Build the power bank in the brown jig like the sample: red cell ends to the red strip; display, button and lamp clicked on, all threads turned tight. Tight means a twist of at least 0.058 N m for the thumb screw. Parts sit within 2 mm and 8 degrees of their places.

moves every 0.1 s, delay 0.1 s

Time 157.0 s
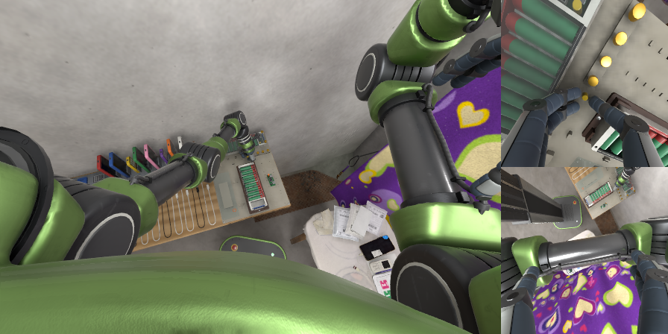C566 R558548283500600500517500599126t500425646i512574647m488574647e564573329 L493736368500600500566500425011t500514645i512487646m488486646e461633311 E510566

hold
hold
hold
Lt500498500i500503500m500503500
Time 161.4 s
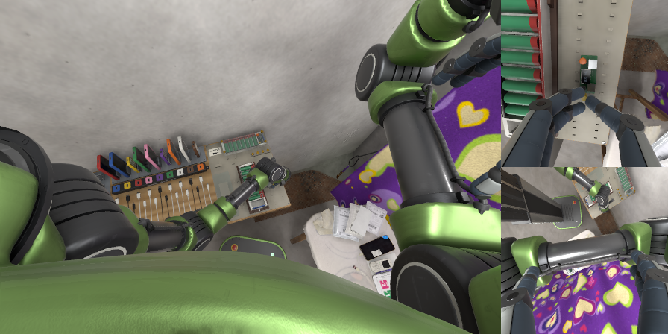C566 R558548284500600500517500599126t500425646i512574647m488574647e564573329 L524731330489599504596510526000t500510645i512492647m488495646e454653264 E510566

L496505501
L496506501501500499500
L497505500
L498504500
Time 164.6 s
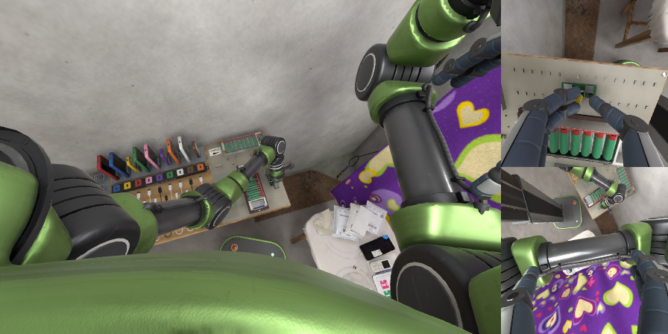C566 R558548283500600500517500599126t500425646i512574647m488574647e564573328 L523730335500600507512507401011t500515646i512486647m488487646e469645285 E510566

L499498501500532501500
L499498500500519500500
hold
hold
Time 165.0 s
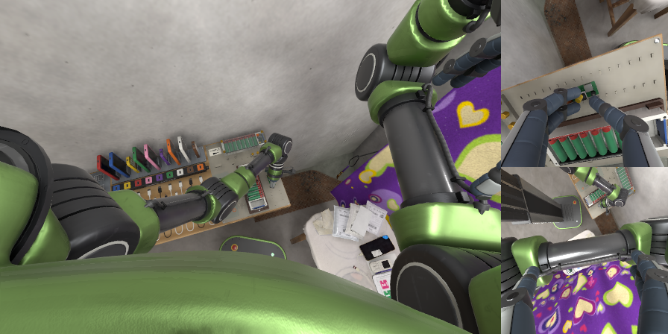C566 R558548283500600500517500599126t500425646i512574647m488574647e564573328 L523729336501600506483506402011t500515646i512486647m488487646e472644287 E510566

hold
hold
hold
L500502499
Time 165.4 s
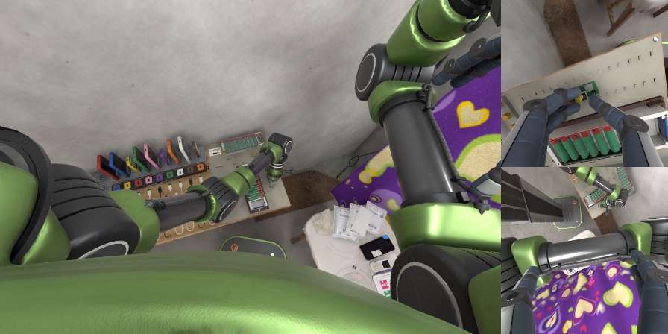C566 R558548283500600500517500599126t500425646i512574647m488574647e564573328 L523729336501600506483506402011t500515646i512486647m488487646e472644287 E510566

L500505499
L500507499
L499507499
L498506498
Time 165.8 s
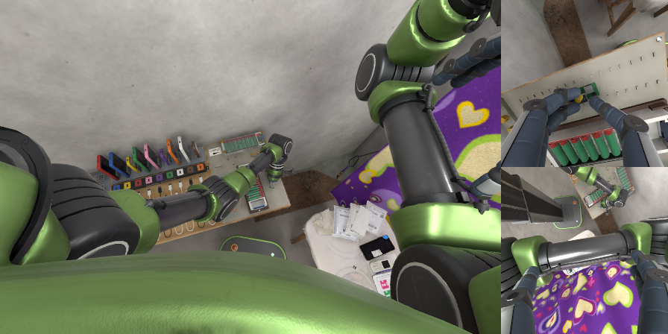C566 R558548283500600500517500599126t500425646i512574647m488574647e564573328 L523732336501600506483506402011t500515646i512486647m488487646e473643288 E510566

L498505497
L498505497
L498505497
L497505497m500499501
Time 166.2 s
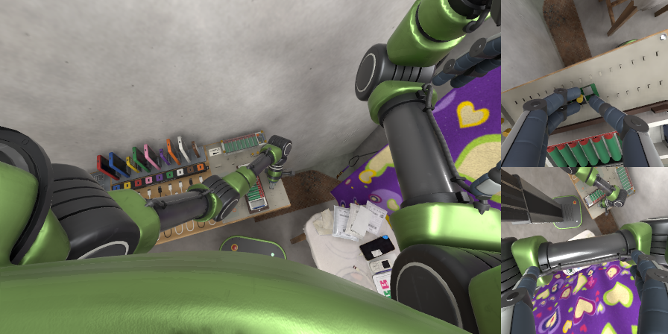C566 R558548283500600500517500599126t500425646i512574647m488574647e564573328 L523733336502600507483507402011t500515646i512486647m488487645e473643288 E510566

L497506496
L496508496
L496509495
hold
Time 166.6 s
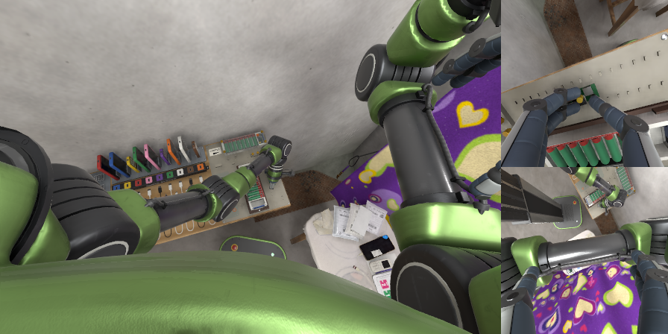C566 R558548284500600500517500599126t500425646i512574647m488574647e564573329 L523733336502600508483508402011t500515646i512486647m488487645e473643288 E510566

L496509496m500498503
L496509496
hold
Lm500498504
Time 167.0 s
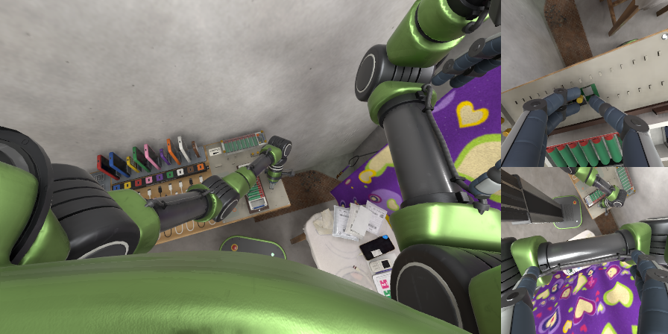C566 R558548284500600500517500599126t500425646i512574647m488574647e564573329 L523733336502600508483508402011t500515646i512486647m488487645e473643288 E510566

Lt500499499
hold
L496511496m500497504
L495513495m500497505
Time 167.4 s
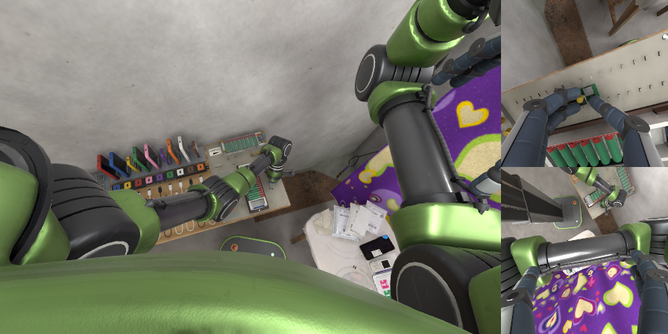C566 R558548284500600500517500599126t500425646i512574647m488574647e564573329 L523733336502600508483508402012t500516645i512486647m488488645e473643288 E510566

L495514495m500496505
L494515494
Lt500497500m500495506
Lm500494506
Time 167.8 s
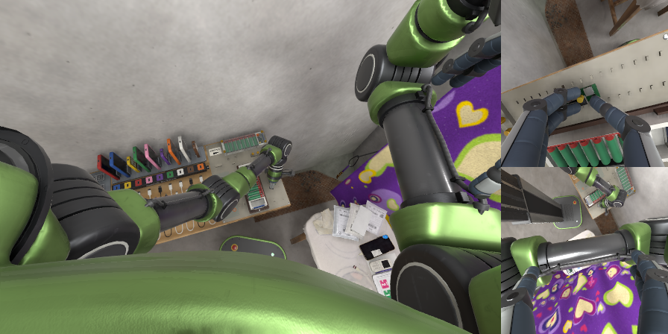C566 R558548284500600500517500599126t500425646i512574647m488574647e564573330 L523733337502600509483509402012t500516645i512486647m488488645e473643289 E510566

hold
Lt500497499
Lt500496499m500493506
hold
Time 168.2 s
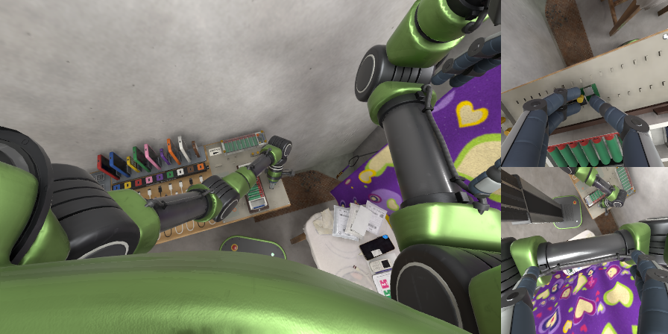C566 R558548284500600500517500599126t500425646i512574647m488574647e564573329 L523733337502600509483509402012t500516646i512486647m488488645e473643289 E510566

L494516495
L494518495m500492507
L494519495
L493521494m500491507
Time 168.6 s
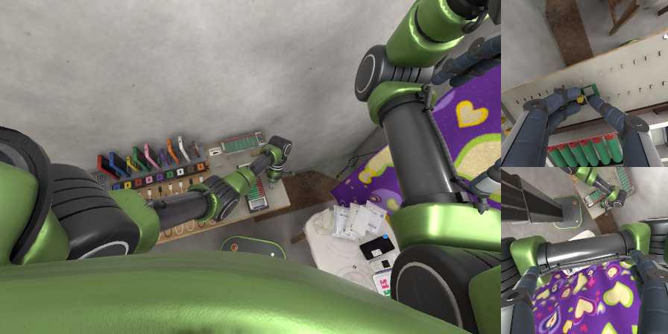C566 R558548284500600500517500599126t500425646i512574647m488574647e564573330 L523733337502600509483509402012t500516646i512486647m488488645e474643289 E510566

Lt500495498
Lm500490507
hold
hold
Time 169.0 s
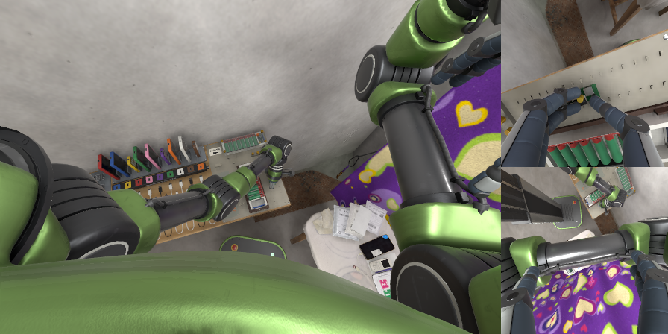C566 R558548284500600500517500599126t500425646i512574647m488574647e564574330 L523733337502600509483509402012t500516646i512486647m488488645e474643290 E510566

Lt500494498m500489507
hold
Lm500488508
hold
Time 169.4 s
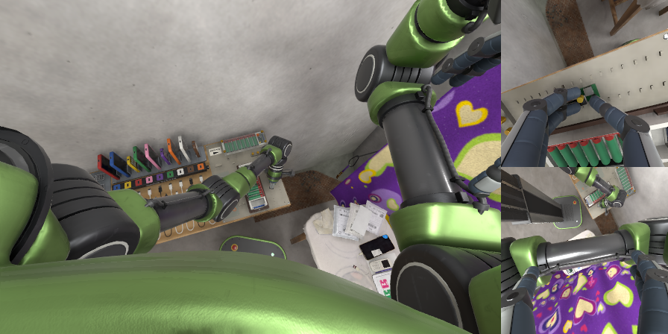C566 R558548284500600500517500599126t500425646i512574647m488574647e564574330 L523733337502600509483509402012t500516646i512486647m488488645e474643289 E510566

Lt500494498m500488508
Lm500487508
hold
Lt500493498
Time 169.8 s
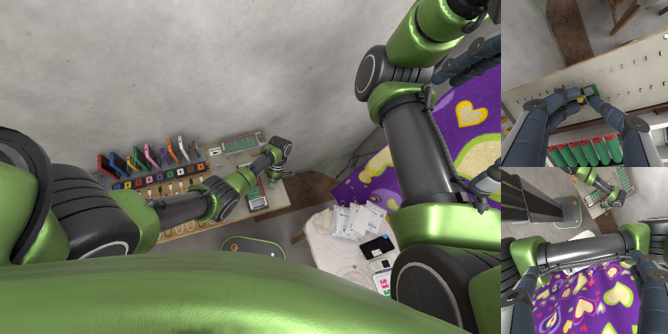C566 R558548284500600500517500599126t500425646i512574647m488574647e564573330 L523733337502600509483509402012t500516646i512486647m488488645e474643289 E510566

hold
hold
hold
hold
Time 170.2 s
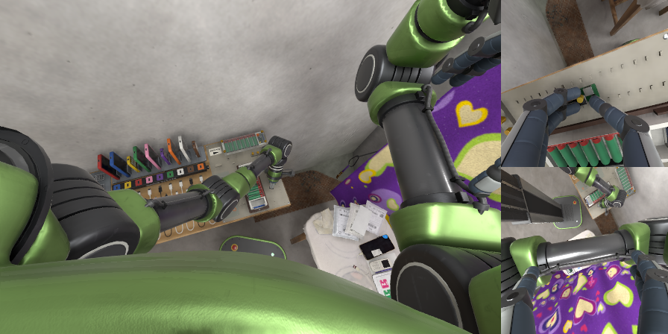C566 R558548284500600500517500599126t500425646i512574647m488574647e564573330 L523733337502600509483509402012t500515646i512486647m488487645e474643289 E510566

Lt500493498
hold
Lm500487508
hold
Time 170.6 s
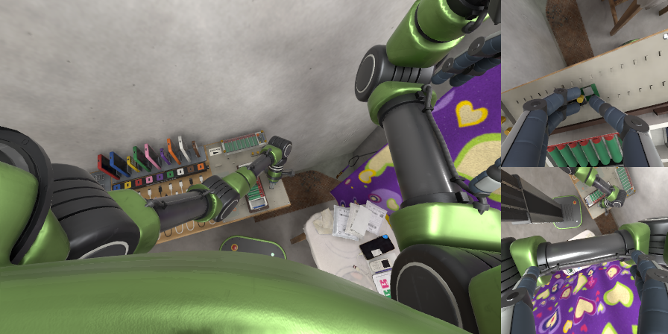C566 R558548284500600500517500599126t500425646i512574647m488574647e564573330 L523733337502600509483509402011t500515646i512486647m488487645e474643289 E510566

hold
hold
hold
hold
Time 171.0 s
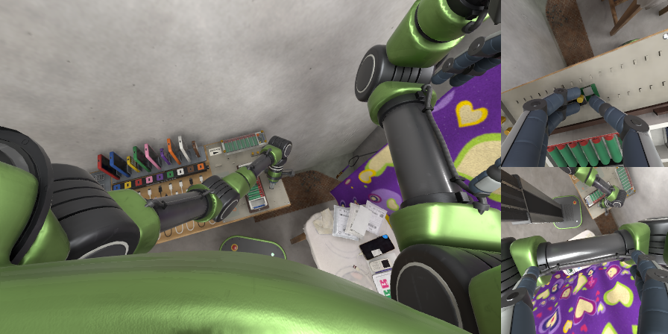C566 R558548284500600500517500599126t500425646i512574647m488574647e564573330 L523733337502600509483509402011t500515646i512486647m488487645e474643289 E510566

Lt500492497
hold
hold
hold
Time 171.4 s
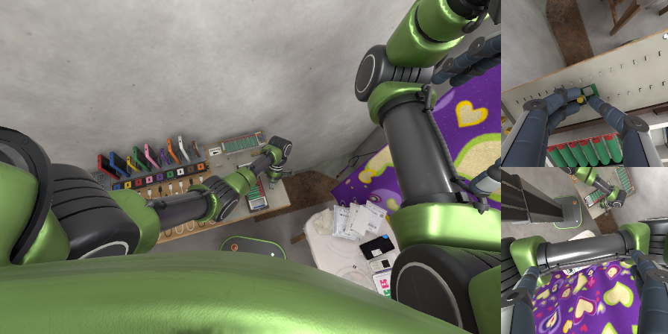C566 R558548284500600500517500599126t500425646i512574647m488574647e564573330 L523733337502600509483509402011t500515646i512486647m488487645e474643289 E510566

hold
hold
hold
hold
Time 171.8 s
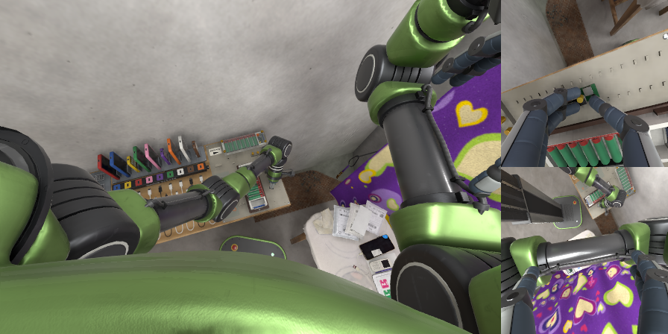C566 R558548284500600500517500599126t500425646i512574647m488574647e564573330 L523733337502600509483510402011t500515646i512486647m488487645e474643289 E510566

Lm500488508
hold
hold
hold
